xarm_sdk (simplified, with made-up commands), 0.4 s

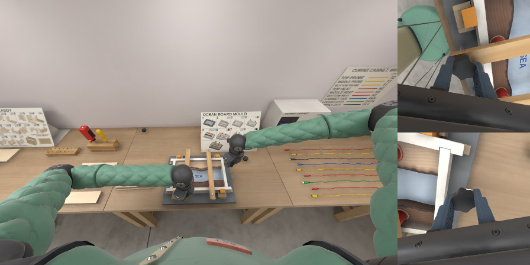R 569 -200 103, 0 0 -100, 45 -89 0, 32. L 389 65 116, 0 0 -100, 90 -43 0, 32. Base. Head 0 46. Camera 143 -2 831, 69 0 -72, 0 -100 0
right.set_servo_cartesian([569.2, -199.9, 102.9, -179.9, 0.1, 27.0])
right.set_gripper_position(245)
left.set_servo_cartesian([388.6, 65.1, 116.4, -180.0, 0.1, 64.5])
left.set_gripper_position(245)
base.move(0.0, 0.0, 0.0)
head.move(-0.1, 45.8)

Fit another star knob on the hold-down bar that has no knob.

right.set_servo_cartesian([636.1, -114.1, 135.9, -179.9, 0.1, 44.6])
right.set_gripper_position(1)
left.set_servo_cartesian([389.0, 65.4, 113.3, -180.0, 0.1, 64.5])
left.set_gripper_position(171)
head.move(0.0, 45.6)
